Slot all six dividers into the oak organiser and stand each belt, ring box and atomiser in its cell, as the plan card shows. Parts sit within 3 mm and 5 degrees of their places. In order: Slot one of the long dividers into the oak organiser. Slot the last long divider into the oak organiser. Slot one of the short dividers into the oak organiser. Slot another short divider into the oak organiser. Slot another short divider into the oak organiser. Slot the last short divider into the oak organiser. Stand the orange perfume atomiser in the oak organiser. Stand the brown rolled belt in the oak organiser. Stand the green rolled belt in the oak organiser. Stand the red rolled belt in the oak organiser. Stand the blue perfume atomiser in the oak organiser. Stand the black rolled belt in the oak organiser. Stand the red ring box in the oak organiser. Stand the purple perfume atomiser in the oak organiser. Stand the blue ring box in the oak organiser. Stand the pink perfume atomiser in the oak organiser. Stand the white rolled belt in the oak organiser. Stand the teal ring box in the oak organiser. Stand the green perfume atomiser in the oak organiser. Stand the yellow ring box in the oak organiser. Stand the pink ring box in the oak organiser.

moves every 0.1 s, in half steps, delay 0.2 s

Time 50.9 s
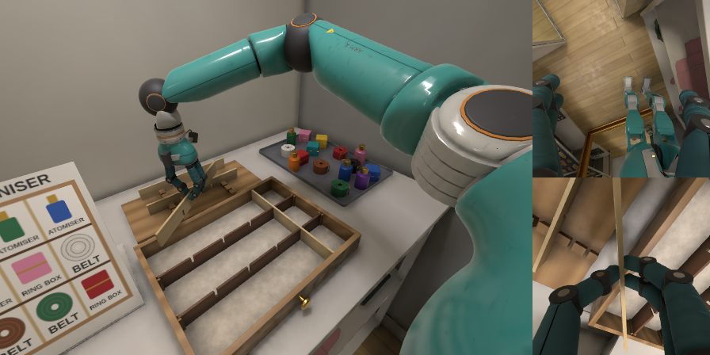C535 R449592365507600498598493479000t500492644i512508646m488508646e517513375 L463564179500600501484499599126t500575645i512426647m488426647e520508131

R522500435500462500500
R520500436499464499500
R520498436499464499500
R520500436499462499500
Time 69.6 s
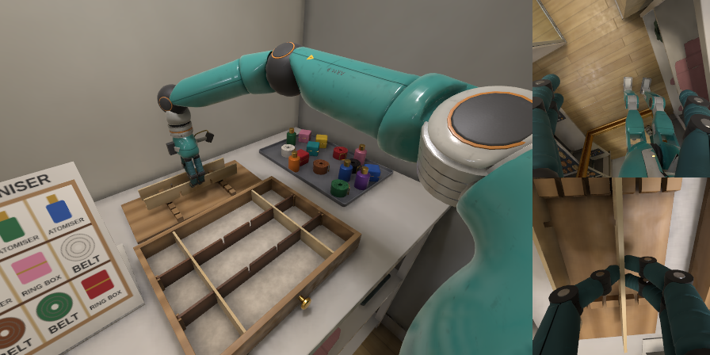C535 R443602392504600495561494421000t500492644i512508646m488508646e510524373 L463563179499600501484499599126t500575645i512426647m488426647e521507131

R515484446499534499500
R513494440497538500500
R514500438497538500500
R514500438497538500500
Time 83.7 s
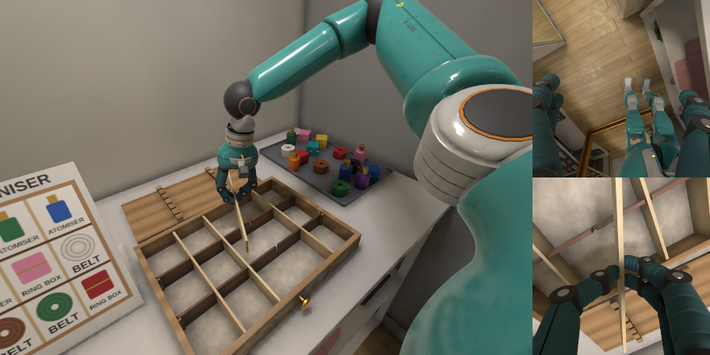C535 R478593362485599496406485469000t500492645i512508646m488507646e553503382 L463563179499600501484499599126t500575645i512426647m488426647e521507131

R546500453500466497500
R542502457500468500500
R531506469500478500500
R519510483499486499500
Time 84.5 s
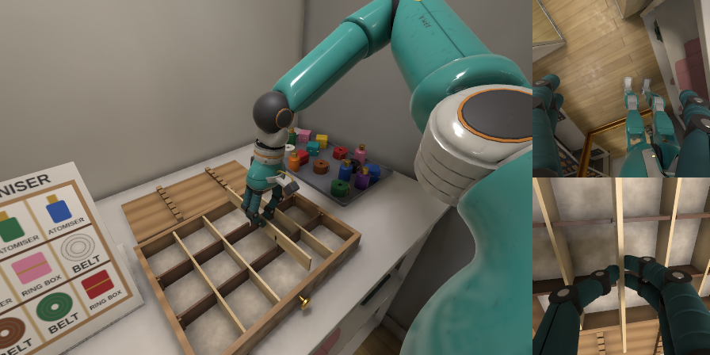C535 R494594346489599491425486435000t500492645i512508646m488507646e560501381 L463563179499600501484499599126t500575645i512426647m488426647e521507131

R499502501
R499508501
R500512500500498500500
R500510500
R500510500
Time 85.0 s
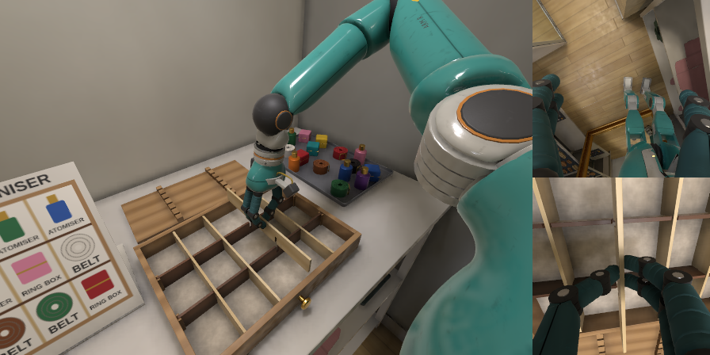C535 R494595346490599491425486435000t500492645i512508646m488507646e559501381 L463563179499600501484499599126t500575645i512426647m488426647e521507131

R500510500
R500510500
R500510500
R500510500
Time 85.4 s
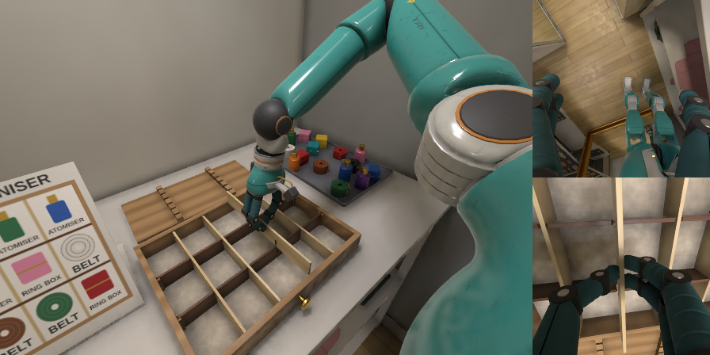C535 R494598346490599491426486434000t500492645i512508646m488507646e558501381 L463563179499600501484499599126t500575645i512426647m488426647e521507131

R500510500
R500510500
R500510500
R500510500
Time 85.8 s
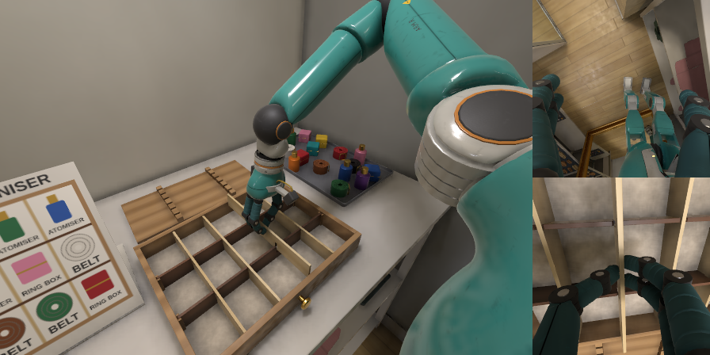C535 R494600346490599491426486434000t500492645i512508646m488507646e556501381 L463563179499600501484499599126t500575645i512426647m488426647e521507131

R500512500
R500512500
R500510500
R500510500
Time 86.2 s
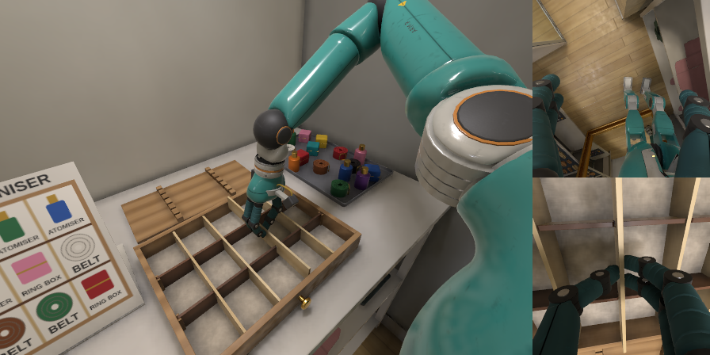C535 R494602346490599491426486435000t500492645i512508646m488507646e555502381 L463563179499600501484499599126t500575645i512426647m488426647e521507131

R500510500
R500510500
R500510500
R500510500
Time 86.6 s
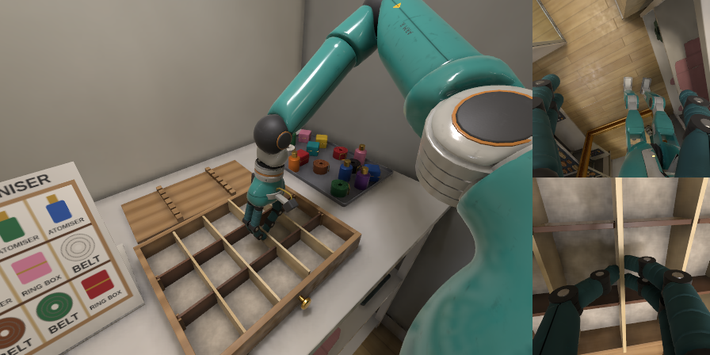C535 R494605346490599491426486435000t500492645i512508646m488507646e553502381 L463563179499600501484499599126t500575645i512426647m488426647e521507131

R500510500
R500508500
hold
hold
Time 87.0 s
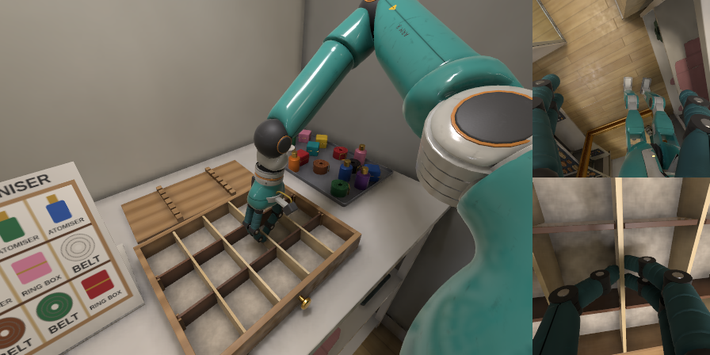C535 R494607346490599491426486434000t500492645i512508646m488507646e552503382 L463563179499600501484499599126t500575645i512426647m488426647e521507131

hold
Rt500522487i500481490m500481490
Rt500517491i500486493m500485493
Rt500506497i500495498m500495498
Rt500499500i500501500m500501500
Rt500498500i500502500m500502500
Rt500497500i500503500m500503500
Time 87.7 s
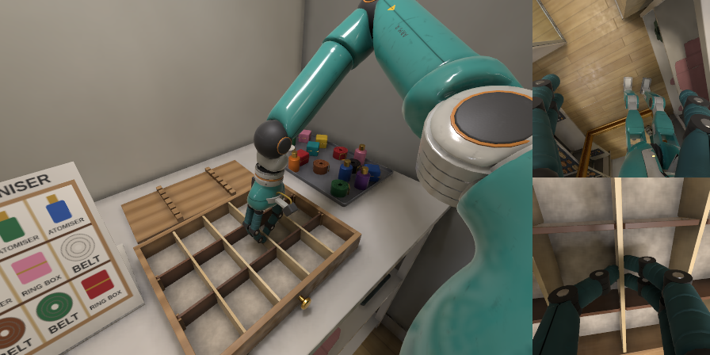C535 R494607346490599491426486435000t500490645i512508646m488508646e551503382 L463563179499600501484499599126t500575645i512426647m488426647e521507131

Rt500497500i500504500m500504500
Rt500497500
Rm500503500
R500498500i500502500m500502500
R501480501t500499500m500502500
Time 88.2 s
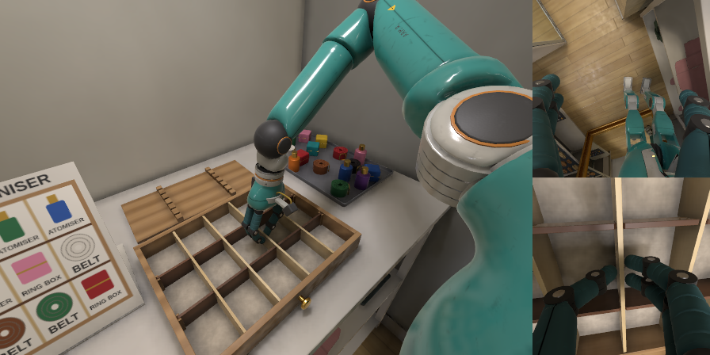C535 R494607346490599491426486435009t500486645i512512646m488512647e551503382 L463563179499600501484499599126t500575645i512426647m488426647e521507131

R502458509500502500500
R509444527501510499500e560490495
R516444548501518499500t500495500i500504500m500504500
R523460571501526499500t500487500i500513500m500513500
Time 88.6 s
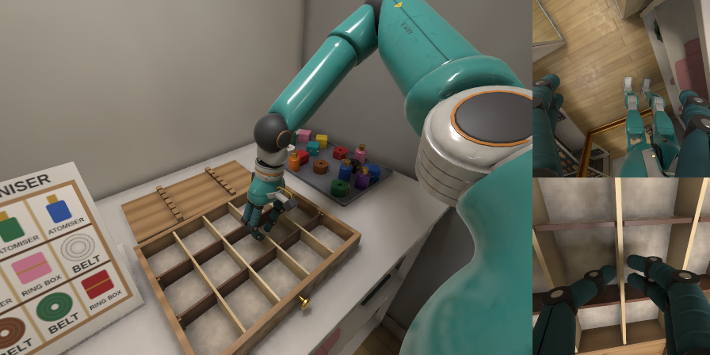C535 R494602347489599491425486435012t500485645i512514646m488514647e555501381 L463563179499600501484499599126t500575645i512426647m488426647e521507131

R530480589502532496500t500483500i500517500m500517500
R531496596502536496500m500513500
R529500598502536496500
R529500598502536496500e529498493
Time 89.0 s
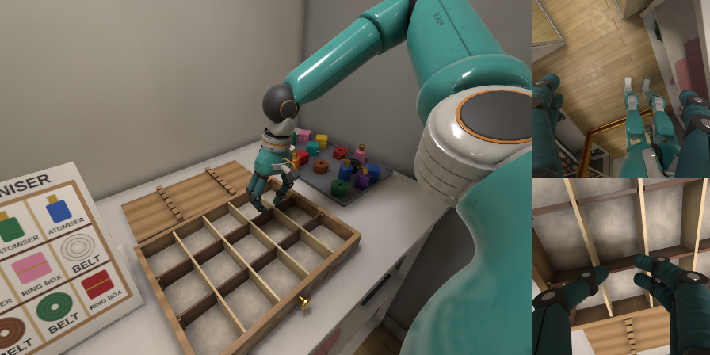C535 R499594361490599494415488449033t500474645i512524646m488525647e569499378 L463563179499600501484499599126t500575645i512426647m488426647e521507131

R532500598502536496500e523502495
R531500596502534496500e514500498
R532500598503536494500e504500499
R531500596503536494500e499502501
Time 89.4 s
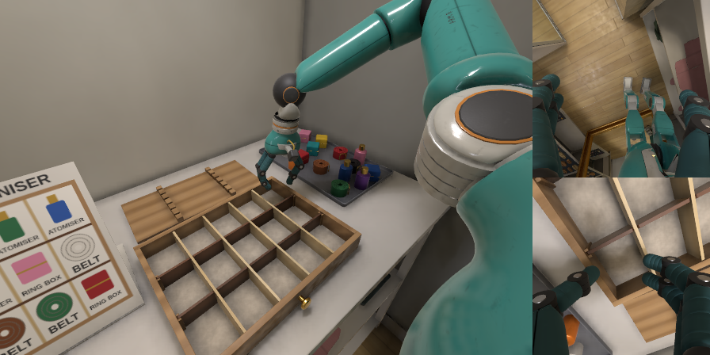C535 R504594380491600497405491471047t500467645i512532646m488531647e575498377 L463563179499600501484499599126t500575645i512426647m488426647e521507131

R531500596502536496500e493506504
R529500598500534497500
R530500599500534494500
R529500595500534494500
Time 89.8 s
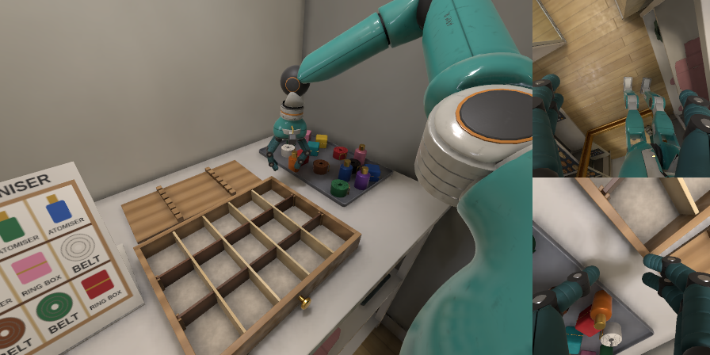C535 R511593403494600500400494500047t500467645i512532646m488531647e575499377 L463563179499600501484499599126t500575645i512426647m488426647e521507131

R527500586500532497500
R521500568501526499500
R516500548501518499500
R509500525
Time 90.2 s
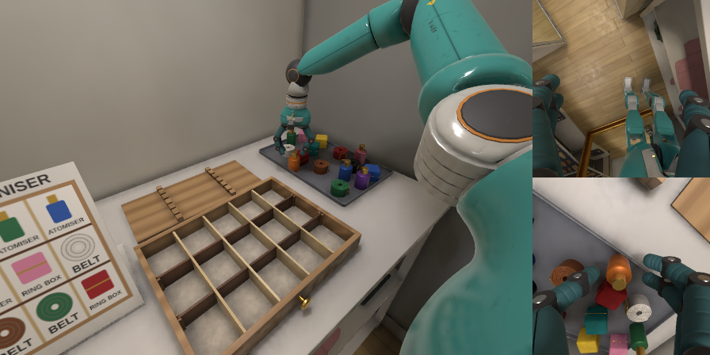C535 R517593423497600500403497525047t500467645i512532646m488531647e570501379 L463563179499600501484499599126t500575645i512426647m488426647e521507131

R501500507501502499500
hold
hold
hold
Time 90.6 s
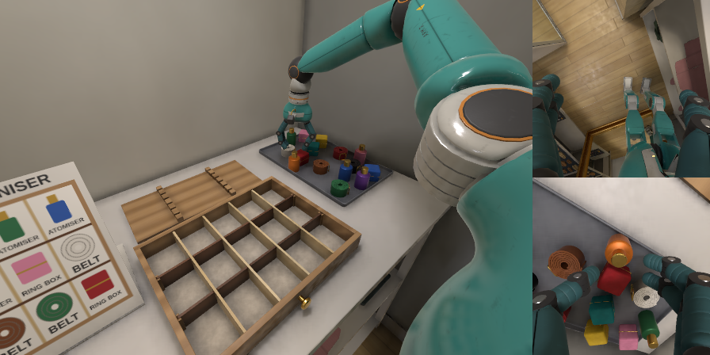C535 R519593430498600501406498533047t500467645i512532646m488531647e567502380 L463563179499600501484499599126t500575645i512426647m488426647e521507131

hold
R500498500
hold
R500498500
hold
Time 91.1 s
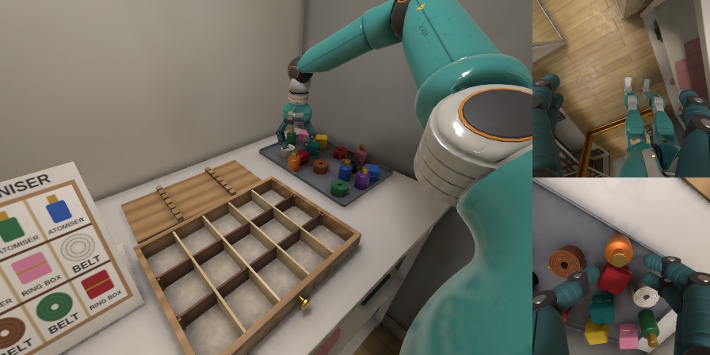C535 R519593430498600501406498533047t500467645i512532646m488531647e567502380 L463563179499600501484499599126t500575645i512426647m488426647e521507131

hold
R500510494
R501522489
R500534492
R500542497
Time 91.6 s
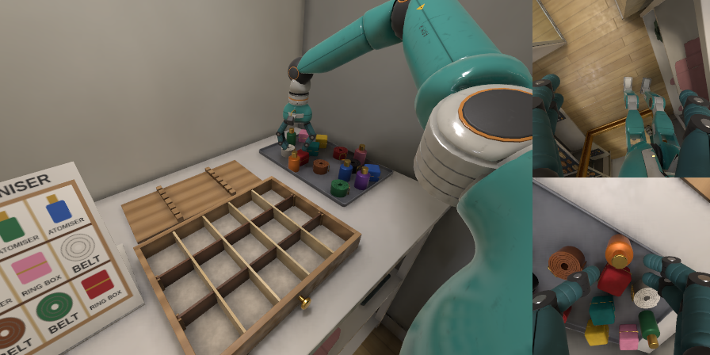C535 R519594429498600501406498533047t500467645i512532646m488531647e568502380 L463563179499600501484499599126t500575645i512426647m488426647e521507131

R500542500
R500534500
R500518500
hold
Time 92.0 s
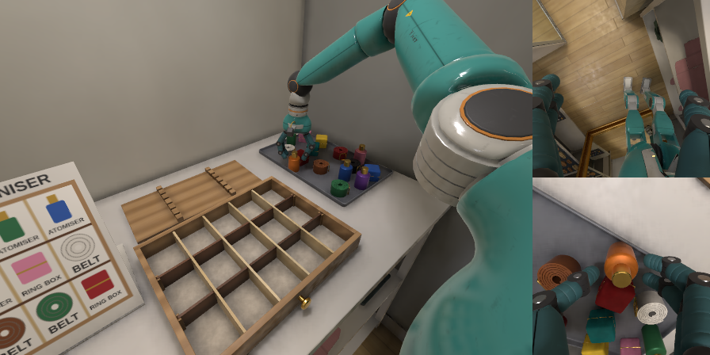C535 R519603428499600501406498533047t500467645i512532646m488531647e565504381 L463563179499600501484499599126t500575645i512426647m488426647e521507131

hold
Rt500504500i500496500m500496500
Ri500495500m500495500
Rt500504500m500495500
Rt500504500i500495500m500495500
